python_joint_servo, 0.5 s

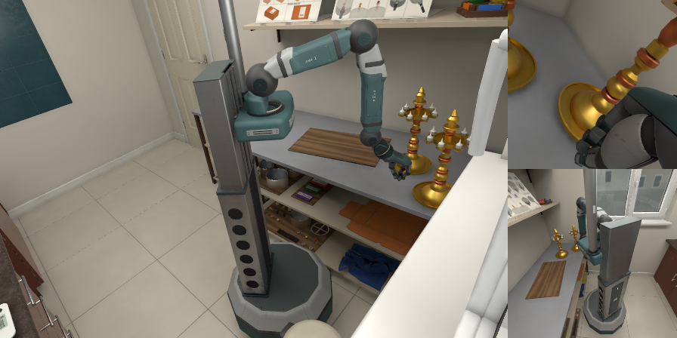R joints -3 67 112 -37 10, 551 45 94, 2 11 -99, 100 -9 1, 0, tips 15 40 125, 21 51 126, 4 50 126. Torso joints 810. Base. Camera 244 -1036 865, -21 82 -53, 98 15 -15
arm.servo_j([-0.049, 1.168, 1.952, -0.647, 0.178])
arm.gripper.move(0.000)
arm.move_thumb(0.015, 0.040, 0.125)
arm.move_index(0.021, 0.051, 0.126)
arm.move_middle(0.004, 0.050, 0.126)
torso.move(0.810)
base.move(0.000, 0.000, 0.000)

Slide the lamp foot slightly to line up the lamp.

arm.servo_j([-0.044, 1.320, 1.794, -0.654, 0.151])
arm.move_thumb(0.015, 0.044, 0.123)
arm.move_index(0.021, 0.048, 0.124)
arm.move_middle(0.004, 0.049, 0.125)
